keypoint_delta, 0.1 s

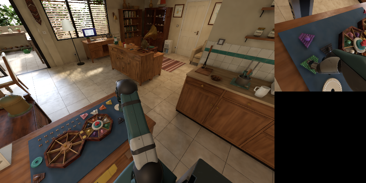R -107 738 664, 32 81 49, -40 58 -71, 0, tips 59 46 115, 20 46 120, 5 40 64. Base. Camera 1650, 0 61 79, 100 0 0

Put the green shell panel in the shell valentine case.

R502518498500500500500500500t500500500i499500501m500500500 B500500500
